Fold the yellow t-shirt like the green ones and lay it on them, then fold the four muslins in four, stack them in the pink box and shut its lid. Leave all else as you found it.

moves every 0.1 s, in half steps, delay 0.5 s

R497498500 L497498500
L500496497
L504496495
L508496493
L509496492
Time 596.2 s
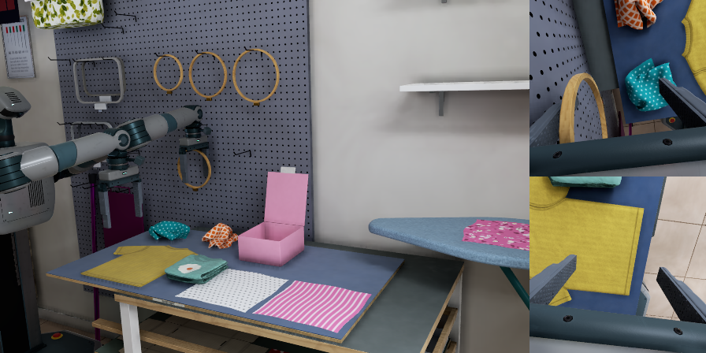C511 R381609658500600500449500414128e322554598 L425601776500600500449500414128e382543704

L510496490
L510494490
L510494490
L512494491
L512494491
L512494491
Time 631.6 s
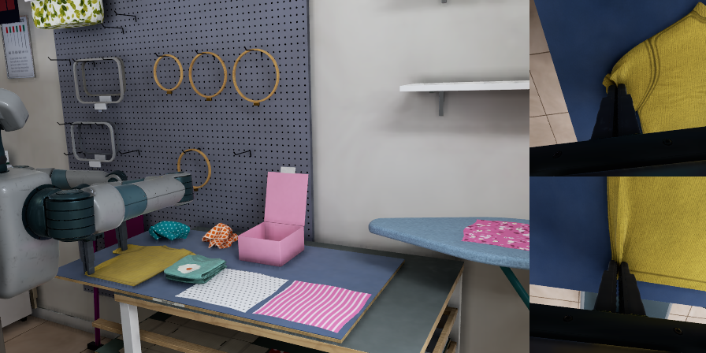C511 R345655666500600500587500451005e427581647 L358656724500600500587500451002e274581714

R471492516 L470490517
R468492516 L468492516
R468494516 L468492516
R469496515 L468494516
R472496514 L468494516
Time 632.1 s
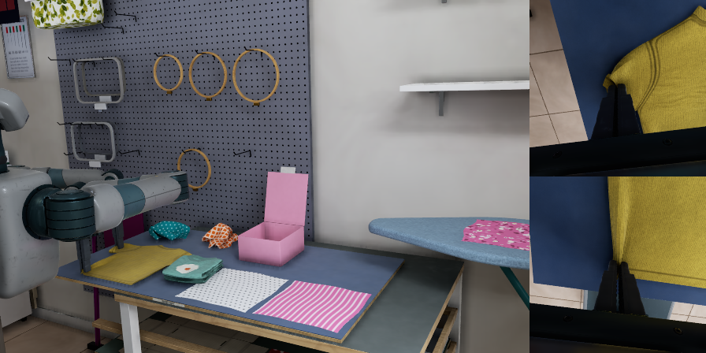C511 R341654669500600500587500451005e423580649 L353654727500600500587500451002e270581714

R473498513 L472496514
R477498511 L477498511
R484498508 L484498508
hold
hold
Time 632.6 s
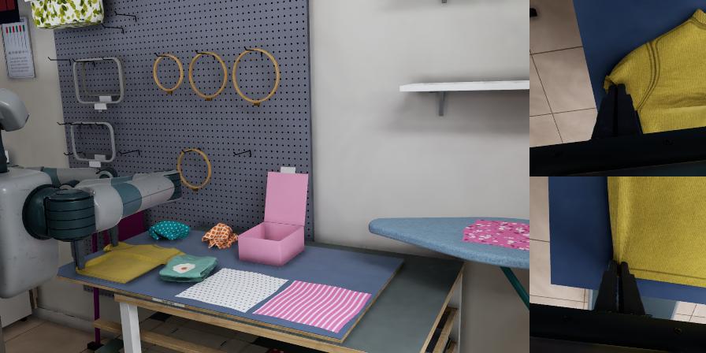C511 R335653672500600500587500451005e417579651 L347653730500600500587500451002e264580714

hold
L500498497
hold
L500496497
L501492498
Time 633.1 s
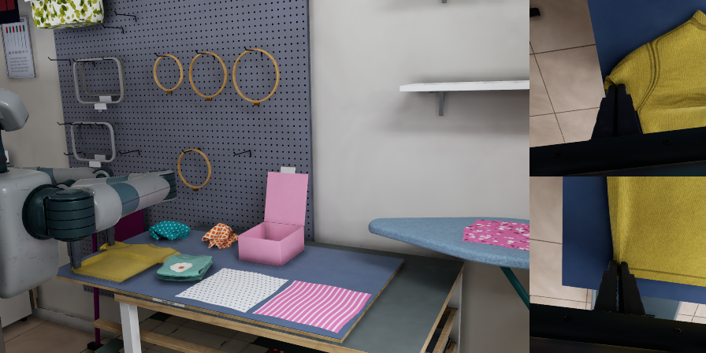C511 R331653674500600500587500451005e413579653 L344653732500600500587500451002e261580713

R502496497 L502486497
R502494497 L504480495
L504476495
R502494497 L506474495499502502500
R502494497 L508472493
R502492497500502500500 L512470491
R502492497 L512470491
R504492495 L516468489502500501500
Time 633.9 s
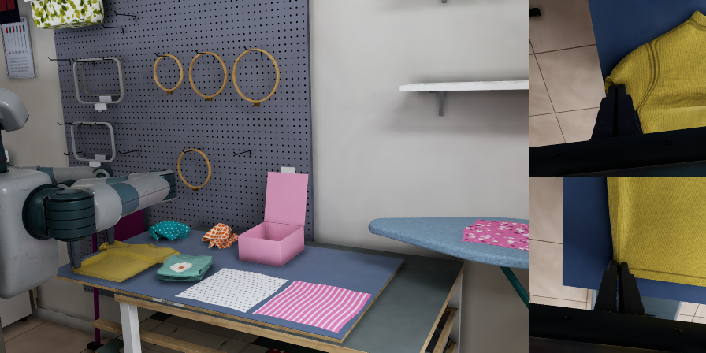C511 R331653674500600500587500451005e413579653 L344651732500600500587500451002e261579713

R504492495502500501500 L517468487503500502500
R505492494502500504500 L522468484504500505500e532478504
R505490494504500505500 L526468482502500507500e540476502
R508490493504500508500 L531470478504500508500
R509492494506500509500 L534470478504500508500
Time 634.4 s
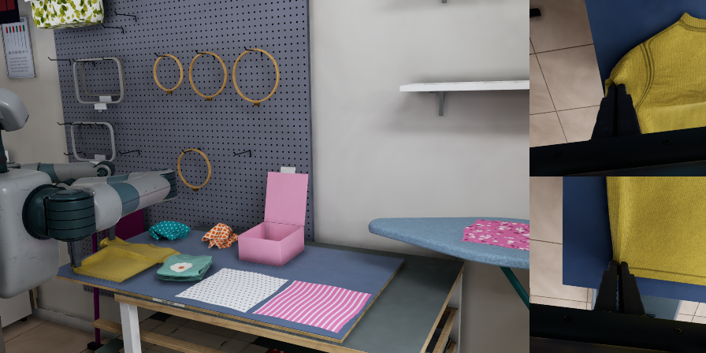C511 R331652674500600500587500451005e413579653 L345647731500600500587500451002e262577714

R510492493506500509500 L538474476506500509500
R509492492507500510500 L539474474507500510500
R509492492508500513500 L543478472508500513500
R512492491509500514500 L547480470509500514500
R512494491510500517500 L548484468511500516500
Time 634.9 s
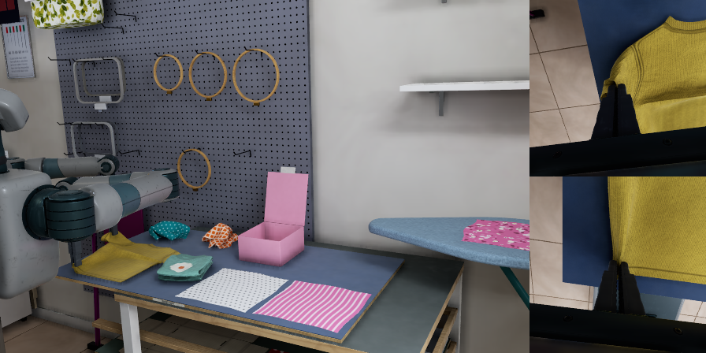C511 R332650673497600502587503451005e416579652 L349641729497600501587504451002e268573714

R512494491510500517500 L551486468511500516500
R512496491510500517500 L549492467511500516500
R512496491510500517500 L549496467510500517500
R512498491510500517500 L549502467510500517500e591486480
R512498491511500516500 L549504467510500517500e592476476
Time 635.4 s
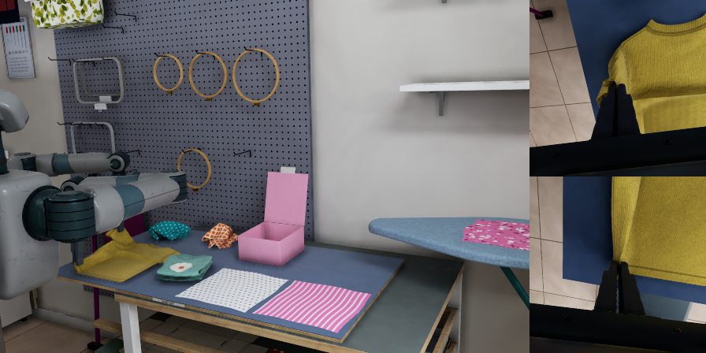C511 R334649672490599506586512451005e423580649 L357637724490599506586512451002e279569714

R510498490509500514500 L547506470511500516500e592470473
R510500493509500514500 L544508470511500516500e586476471
R509500492508500516500 L542512474509500514500e584486470
R508502493508500516500 L539516474509500514500e581488468
R508502493509500514500 L537518477509500514500e580486465
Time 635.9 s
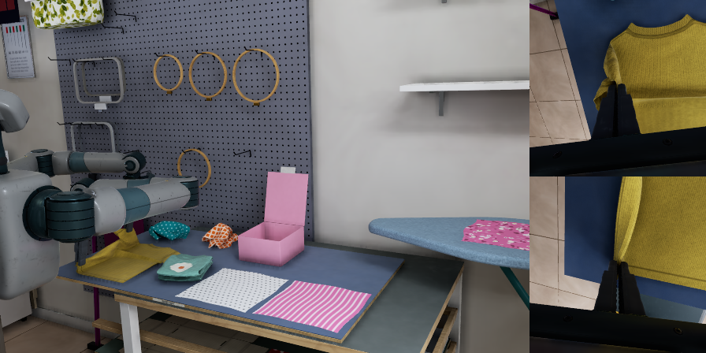C511 R336649671479597513584525452005e433584644 L367636719479597512584524452002e296567712

R506500495509500514500 L533520479509502514500e575494466
R506502495509500514500 L526522482511500513500e568502468
R505502494509500514500 L522524484511500513500
R504504495508500513500 L518524486509500512500
R502504497508500513500 L516524489509500512500
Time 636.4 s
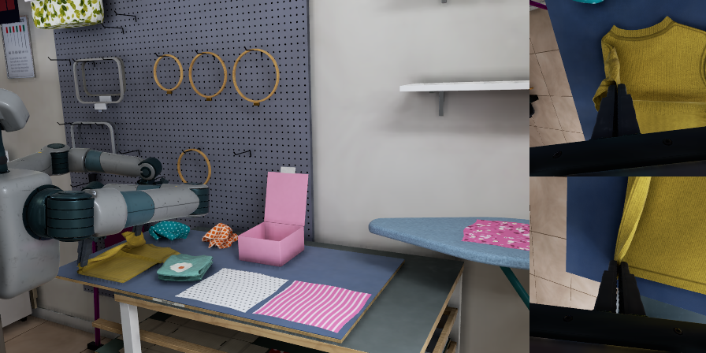C511 R338649670469593518581536454005e441589638 L375638713468593518581536454002e313562707

R502504497508500513500 L512524491506500512500
R501502498507500510500 L509524492506500512500e545512473
R501504498507500510500 L508524493507502510500e545508473
R500504497506500509500 L506520495507500510500e540502472
R500504497506500509500 L504520495507500508500e537508477
